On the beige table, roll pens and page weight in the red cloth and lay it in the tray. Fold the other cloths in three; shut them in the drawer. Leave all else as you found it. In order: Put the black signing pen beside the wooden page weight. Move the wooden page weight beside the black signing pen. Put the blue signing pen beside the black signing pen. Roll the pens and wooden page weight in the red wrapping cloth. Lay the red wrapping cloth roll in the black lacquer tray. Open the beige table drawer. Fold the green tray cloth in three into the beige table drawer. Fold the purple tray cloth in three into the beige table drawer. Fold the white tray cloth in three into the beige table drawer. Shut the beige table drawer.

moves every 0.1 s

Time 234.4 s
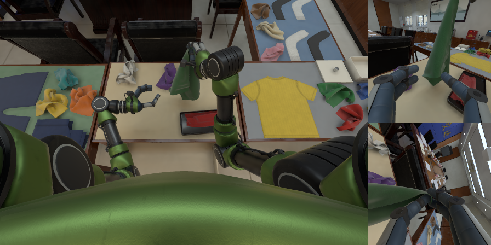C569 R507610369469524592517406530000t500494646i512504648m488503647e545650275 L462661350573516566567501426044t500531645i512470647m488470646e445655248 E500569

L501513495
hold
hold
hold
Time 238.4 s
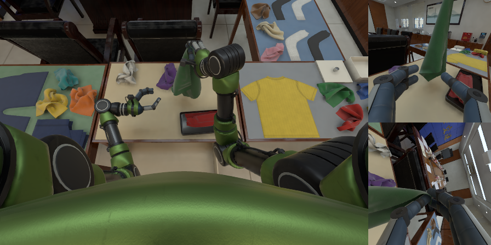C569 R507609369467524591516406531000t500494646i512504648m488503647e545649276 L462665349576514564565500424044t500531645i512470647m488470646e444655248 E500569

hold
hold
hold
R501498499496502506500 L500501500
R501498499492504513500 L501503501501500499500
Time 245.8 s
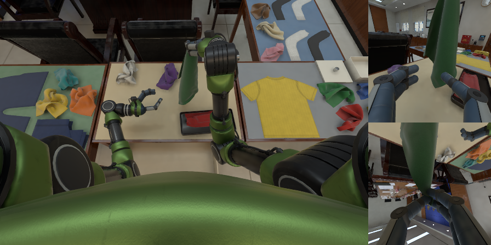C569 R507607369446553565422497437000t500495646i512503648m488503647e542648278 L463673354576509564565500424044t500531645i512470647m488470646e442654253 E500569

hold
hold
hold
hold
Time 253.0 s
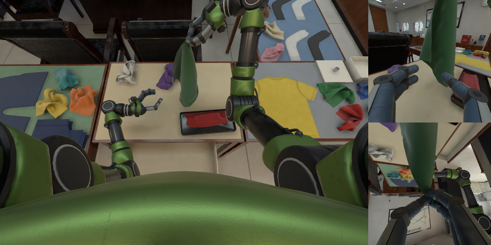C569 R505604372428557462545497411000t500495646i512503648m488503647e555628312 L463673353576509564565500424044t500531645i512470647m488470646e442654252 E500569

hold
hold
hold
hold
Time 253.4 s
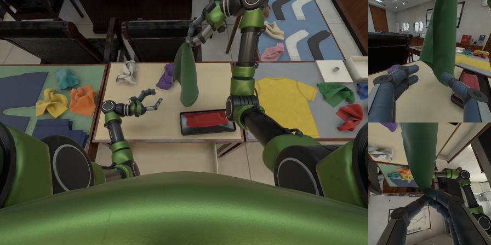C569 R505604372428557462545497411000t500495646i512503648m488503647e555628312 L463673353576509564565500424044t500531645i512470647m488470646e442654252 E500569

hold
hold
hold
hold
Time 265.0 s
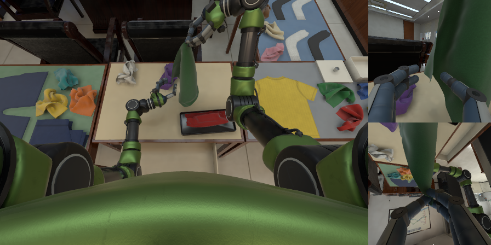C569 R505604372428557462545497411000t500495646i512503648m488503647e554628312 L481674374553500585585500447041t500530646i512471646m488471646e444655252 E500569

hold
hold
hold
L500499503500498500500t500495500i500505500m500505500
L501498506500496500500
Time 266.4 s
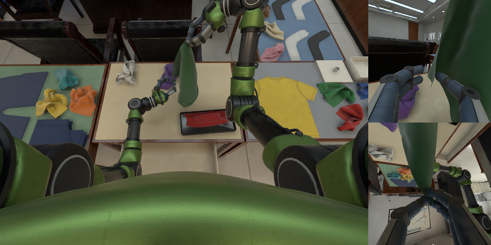C569 R505604372428557462545497411000t500495646i512503648m488503647e554628312 L481673378547500588588500453022t500519645i512481646m488480646e444654253 E500569

Lt500496501i500504501m500503501
Lt500494500i500505500m500505500
Lt500494500i500506500m500505500
Lt500494500i500506500m500505500
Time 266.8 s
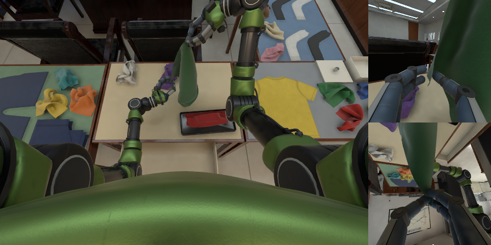C569 R505604372428557462545497411000t500495646i512503648m488503647e554628312 L481673378547500588588500453010t500513646i512487647m488485647e444654253 E500569

Lt500494500i500506500m500505500
Lt500494500i500506500m500506500
Lt500495500i500506500m500506500
Lt500494500i500506500m500506500
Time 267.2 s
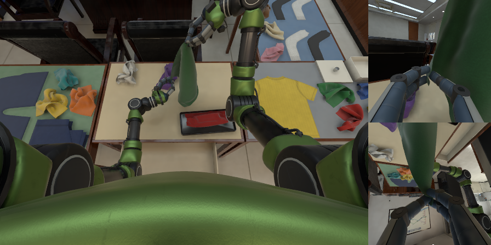C569 R505604372428557462545497411000t500495646i512503648m488503647e554628312 L481673378547500588588500453000t500506646i512493647m488492647e444654253 E500569

Lt500494500i500506500m500506500
Lt500495499i500507499m500506499
Lt500497498m500507499
Lt500491495i500508496m500506497
Lt500485493i500511494m500509495
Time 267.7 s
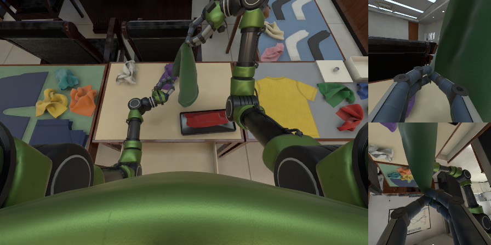C569 R505604372428557462545497411000t500495646i512503648m488503647e554628312 L481673378547500588588500453000t500506647i512495648m488495648e444654253 E500569

Lt500482491i500513493m500511494
hold
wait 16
R509497496502506498500 L498493496501499505500
R519496493504511496500 L495486494501498511500
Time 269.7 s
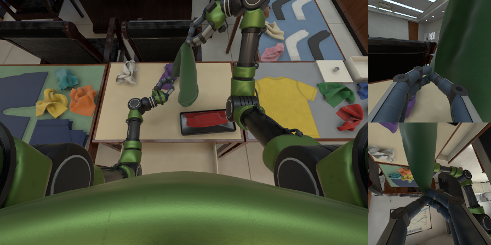C569 R507604372427558464542498409000t500495646i512503648m488503647e555628312 L481673377547501588588502453000t500504646i512495648m488495647e445654252 E500569

R526495490506516494500 L493481491502498516500
R528496489506517494500 L493479490502497517500
R527497490506518494500 L493479490501497517500
R526499491506518494500 L493479491501497517500
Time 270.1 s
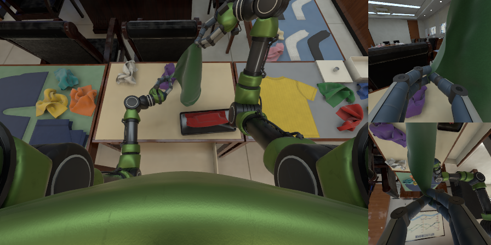C569 R515603370426565483524502403000t500495646i512503648m488503647e558633307 L478666375543508590588520456000t500504646i512496648m488495647e445655247 E500569

R524501491506518493500 L493479491501497518500
R524502491506518493500 L493479491502497518500
R523504491506518493500 L493479491502497518500
R521504491506518494500 L493479491502497517500
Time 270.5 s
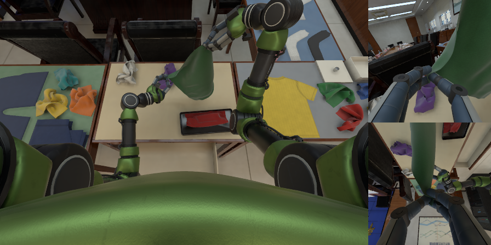C569 R523604367430571503504508400000t500495646i512503648m488503647e559637301 L476660372538515591583538459000t500504646i512496647m488495647e445655243 E500569

R520506491506518494500 L492478491501497517500
R518507491506518494500 L492479490501497517500
R517509492506518493500 L493479490501497518500
R516510492506518493500 L493480490501498518500
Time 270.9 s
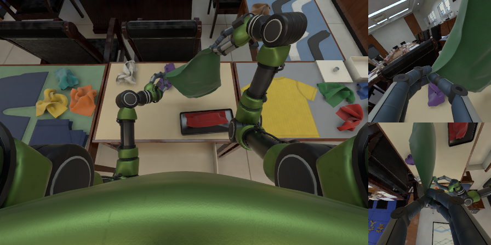C569 R530607366437575522484515402000t500495646i512503648m488503647e559642294 L473653370531521593575555462000t500504646i512496647m488495647e445654241 E500569

R514511492506518493500 L493479491502498518500
R513512492507518493500 L493479491502497517500
R511513492506518493500 L493479491501497517500
R510513492506518493500 L493479491501497517500
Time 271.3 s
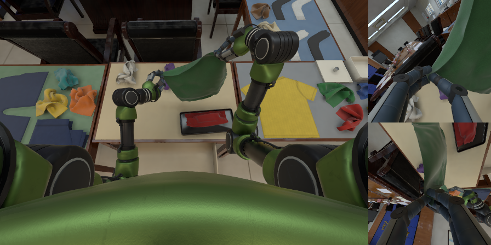C569 R534611364449577539466523409000t500495646i512503648m488503647e556647285 L471647367524525594564569465000t500504646i512496647m488495647e445654241 E500569

R508514492506518494500 L492479491501497517500
R506515492506518494500 L493479491502497518500
R505516492507518494500 L493480491502497518500
R503516492507518493500 L493480491501497517500
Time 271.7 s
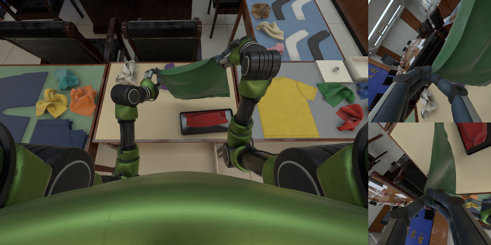C569 R537616362464577553450532420000t500495646i512503648m488503647e553651273 L468640364516527595549581469000t500504646i512496647m488495647e444655242 E500569

R502517493506519493500 L493480490501497517500
R500517493506519493500 L493479490501497517500
R498518493506518493500 L493479491502497518500
R497519493506518493500 L494479491502497518500
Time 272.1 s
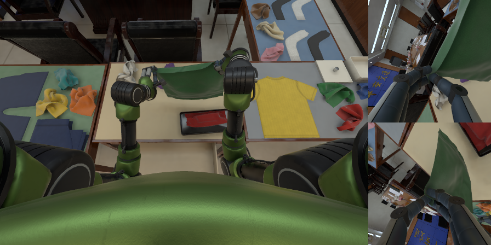C569 R537622361482575564437541434000t500495646i512503648m488503647e551654261 L466634362508528596533590471000t500504646i512496647m488495647e444655245 E500569

R495519493507518493500 L494480491501497518500
R494517494506517494500 L494481491501497516500
R495512495505512495500 L495486493501498512500
hold
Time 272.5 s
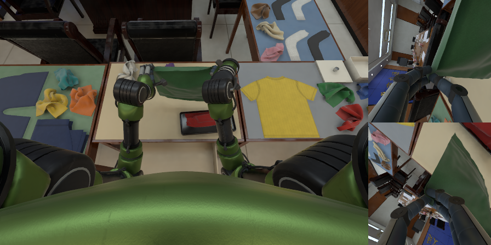C569 R536627359499571570430550449000t500495646i512503648m488503647e552654254 L464628359501527596519594473000t500504646i512496647m488495647e445655249 E500569

R499502498501503499500
R500500499
hold
hold
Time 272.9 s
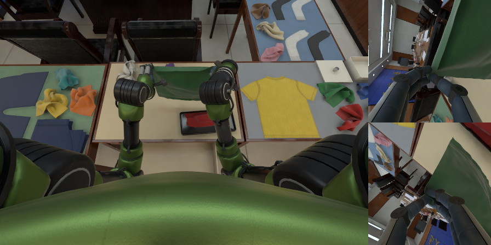C569 R536628359500571571429550450000t500495646i512503648m488503647e552654253 L464628359500527596517595473000t500504646i512496647m488495647e445655249 E500569

hold
hold
hold
hold
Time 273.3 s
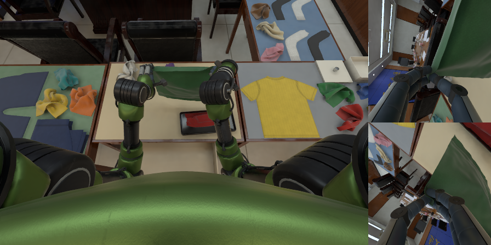C569 R536628359500571571429550450000t500495646i512503648m488503647e552654253 L464628359500527596517595473000t500504646i512496647m488495647e445655249 E500569

hold
hold
hold
hold
hold
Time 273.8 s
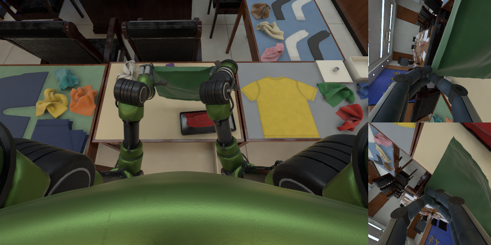C569 R536628359500571571429550450000t500495646i512503648m488503647e552654253 L464628359500527596517595473000t500504646i512496647m488495647e445655249 E500569

hold
hold
hold
hold
B496501500
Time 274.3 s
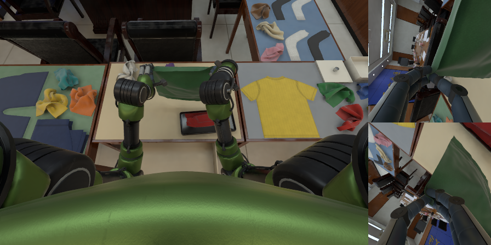C569 R536628359500571571429550450000t500495646i512503648m488503647e552654253 L464628359500527596517595473000t500504646i512496647m488495647e445655249 E500569

B486504500
B473508500
B461512500
B451515500
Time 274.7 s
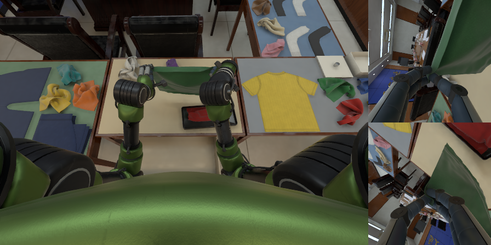C569 R535628358500571570429550450000t500495646i512503648m488503647e552654254 L464628358500528596517595473000t500504646i512496647m488495647e445655249 E500569

B444517499
B440518499
B440518500
B442517500
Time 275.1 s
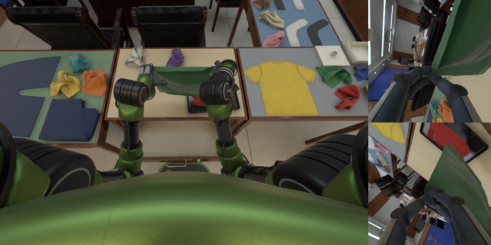C569 R536628359500571571429550450000t500495646i512503648m488503647e553654257 L464628359500527596518595473000t500504646i512496647m488495647e446655253 E500569

B447515499
B455513499
B465511500
B476508500
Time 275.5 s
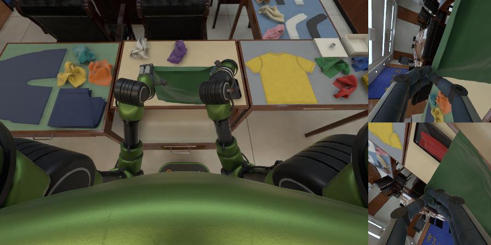C569 R536627360500571571429550450000t500495646i512503648m488503647e553655257 L464628360500527596518595474000t500504646i512496647m488495647e446655252 E500569

B489503500
hold
hold
hold
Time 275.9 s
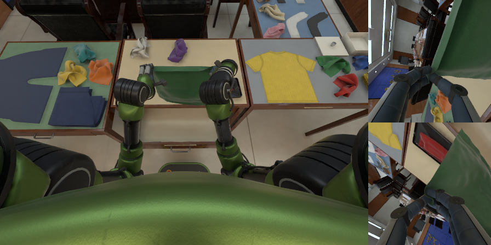C569 R536628359500571570429550450000t500495646i512503648m488503647e552654253 L464628359500528596517595473000t500504646i512496647m488495647e445655248 E500569

hold
hold
hold
hold
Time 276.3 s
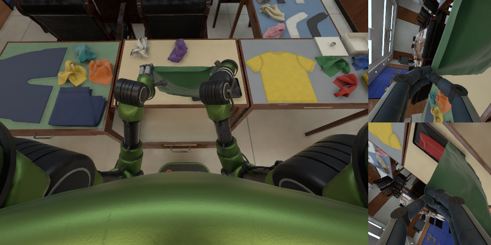C569 R536628359500571571429550450000t500495646i512503648m488503647e552654254 L464628359500527596518595473000t500504646i512496647m488495647e445655249 E500569

hold
hold
hold
hold
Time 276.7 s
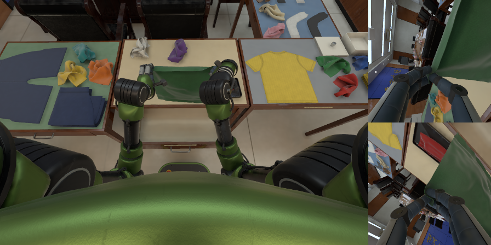C569 R536628359500571571429550450000t500495646i512503648m488503647e552654253 L464628359500527596517595473000t500504646i512496647m488495647e445655249 E500569

hold
hold
hold
hold
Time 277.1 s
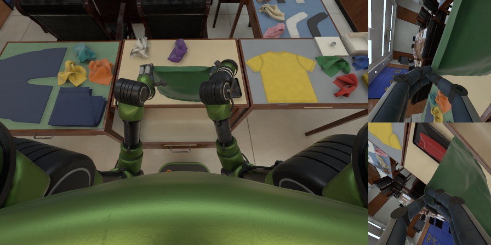C569 R536628359500571571429550450000t500495646i512503648m488503647e552654254 L464628359500527596517595473000t500504646i512496647m488495647e445655249 E500569

hold
hold
hold
hold
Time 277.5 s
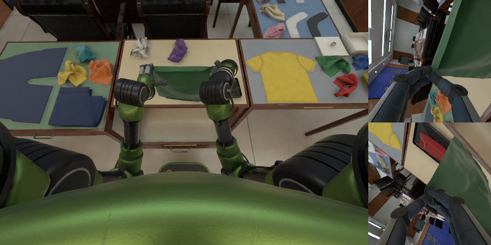C569 R536628359500571571429550450000t500495646i512503648m488503647e552654253 L464628359500527596517595473000t500504646i512496647m488495647e445655249 E500569

hold
hold
hold
hold
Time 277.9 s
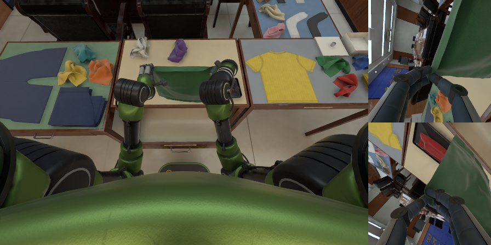C569 R536628359500571571429550450000t500495646i512503648m488503647e552654253 L464628359500527596517595473000t500504646i512496647m488495647e445655249 E500569

hold
hold
hold
hold
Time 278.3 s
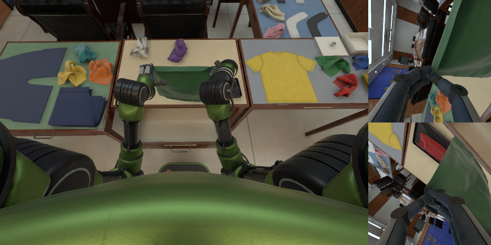C569 R536628359500571571429550450000t500495646i512503648m488503647e552654253 L464628359500527596517595473000t500504646i512496647m488495647e445655249 E500569

hold
hold
hold
R500505491499500500500 L500505491498500500500
R500510483 L500510483496500500500
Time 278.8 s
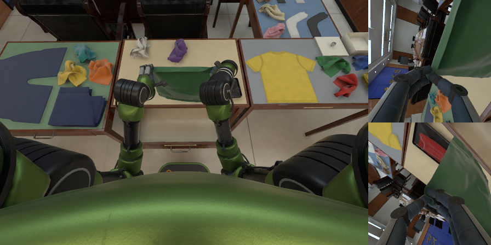C569 R536629358500571570429550450000t500495646i512503648m488503647e552654253 L464629358500528596517594472000t500504646i512496647m488495647e445655248 E500569

R500515477498500500500 L500514476495500500500
R500516474498500500500 L500515475494500500500
R500516474498500500500 L500513479495500500500
R500516476498500500500 L501509487
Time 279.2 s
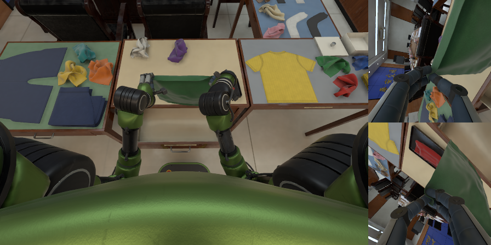C569 R535634351500573569430549448000t500495646i512503648m488503647e557655245 L464634351500534594518593467000t500504646i512496647m488495647e443655242 E500569

R501511483498500500500
hold
R500502496 L500500499
hold
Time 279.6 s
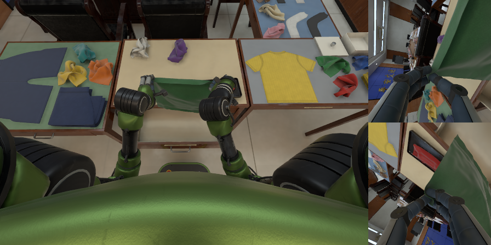C569 R536636347500574568430548448000t500495646i512503648m488503647e559654241 L464635350500535594518592466000t500504646i512496647m488495647e443654240 E500569

hold
hold
hold
hold
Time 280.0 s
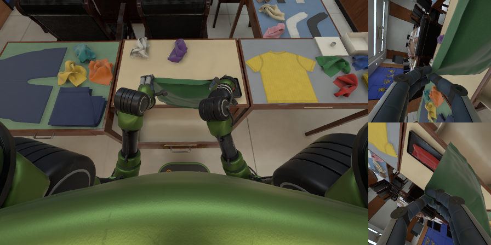C569 R536636347500574568430548448000t500495646i512503648m488503647e559654241 L464635350500535594518592466000t500504646i512496647m488495647e443654241 E500569

hold
hold
hold
hold
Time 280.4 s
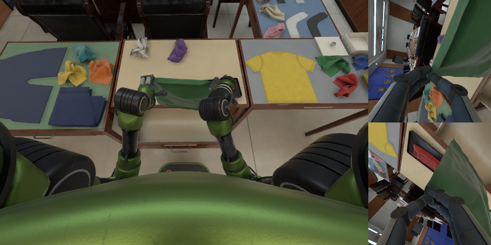C569 R536636347500574568430548448000t500495646i512503648m488503647e559654241 L464635350500535594518592466000t500504646i512496647m488495647e443654241 E500569

hold
hold
hold
hold
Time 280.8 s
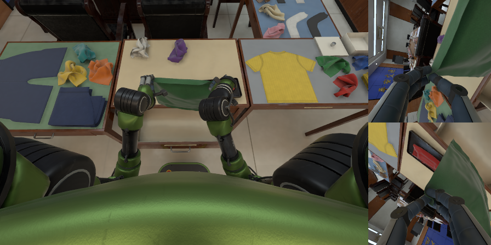C569 R536636347500574568430548448000t500495646i512503648m488503647e559654241 L464635350500535594518592466000t500504646i512496647m488495647e443654241 E500569

hold
hold
hold
hold
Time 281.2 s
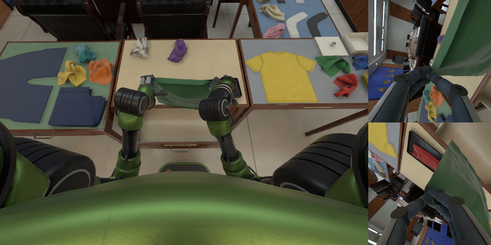C569 R536636347500574568430548448000t500495646i512503648m488503647e559654241 L464635350500535594518592466000t500504646i512496647m488495647e443654241 E500569

hold
hold
hold
hold
hold
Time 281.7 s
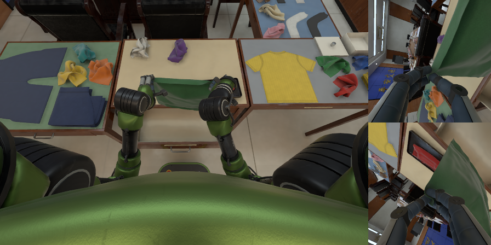C569 R536636347500574568430548448000t500495646i512503648m488503647e559654241 L464635350500535594518592466000t500504646i512496647m488495647e443654241 E500569

R500507498499500500500 L500508495497499500500
R500516497497500500500 L499517491494499499500
R500522496496500500500 L499525489491499499500
R500524495496500500500 L499527488490499498500
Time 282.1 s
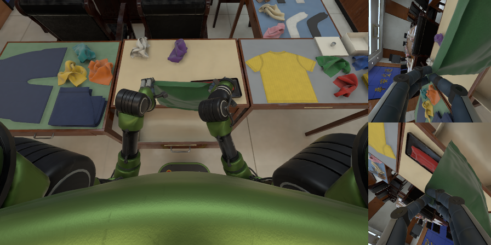C569 R535640347500575566430547446000t500495646i512503648m488503647e560654239 L464639348499540592519590461000t500504646i512496647m488495647e442654239 E500569

R500525494496500500500 L500528488490499498500
R500526493495500500500 L500528487490499498500
R500527490494500500500 L500528486490499499500
R500527488492500500500 L499528484490499499500
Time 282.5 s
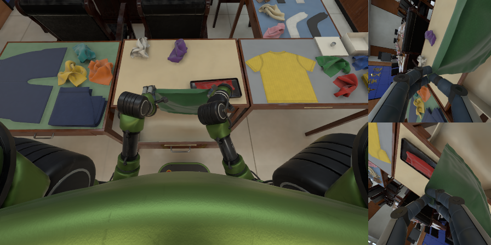C569 R535649345500579562430544444000t500495646i512503648m488503647e562654236 L464649345499550587521585451000t500503646i512496647m488495647e442654236 E500569

R500528485491500500500 L500529483489499499500
R500528483490500500500 L500529482489499499500
R500529482490500500500 L500529481489499499500
R500529482490500500500 L500529481490500499500
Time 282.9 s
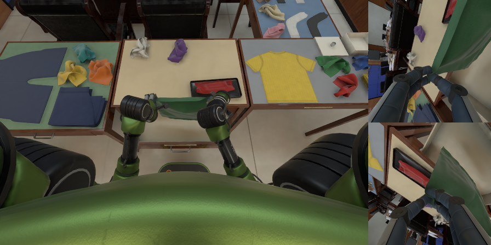C569 R535659340500585553430538440000t500495646i512503648m488503647e564653233 L464659339499560580522578442000t500503646i512496647m488495647e441653232 E500569

R500529482490500500500 L500529482490500499500
R500529482490500500500 L499529482489499499500
R500529482490500500500 L500529482489499499500
R500528482490500500500 L500527482490499499500
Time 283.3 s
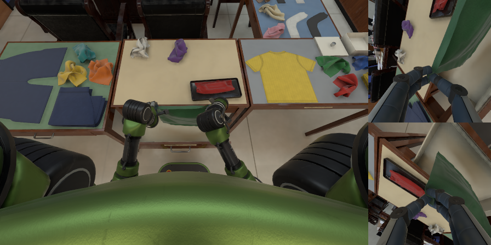C569 R535669334500590543430531436000t500495646i512503648m488503647e566652230 L464669333499569572524570433000t500503646i512496647m488495647e440653229 E500569

R500520487 L500520487493500499500
hold
R500504497 L500503497
hold
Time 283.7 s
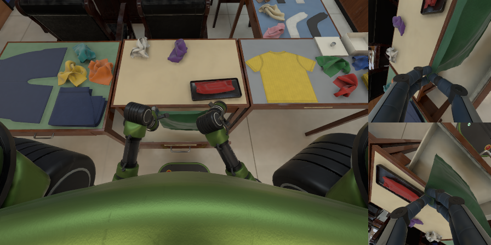C569 R535674331500593538430527434000t500495646i512503648m488503647e567652229 L464674330500573568524566429000t500503646i512496647m488495647e439652227 E500569

R500500499 L500500499
hold
hold
hold
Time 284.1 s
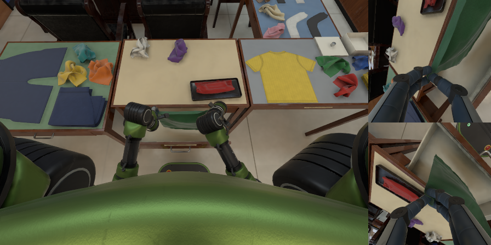C569 R535674331500593538430527434000t500495646i512503648m488503647e567652228 L464674330500573568524566429000t500503646i512496647m488495647e439652227 E500569

hold
hold
hold
hold
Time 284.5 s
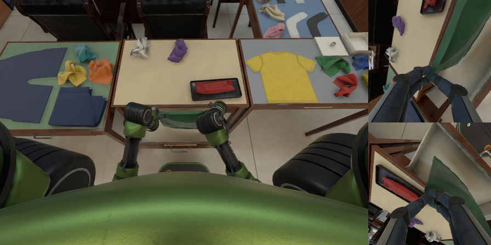C569 R535674331500593538430527434000t500495646i512503648m488503647e567652228 L464674330500573568524566429000t500503646i512496647m488495647e439652227 E500569

hold
hold
hold
hold
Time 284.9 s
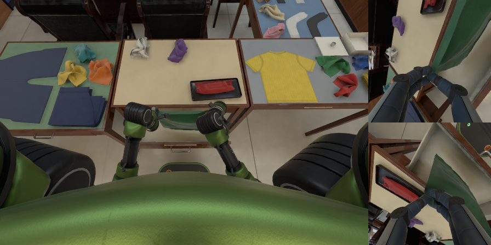C569 R535674331500593538430527434000t500495646i512503648m488503647e567652228 L464674330500573568524566429000t500503646i512496647m488495647e439652227 E500569

hold
hold
hold
hold
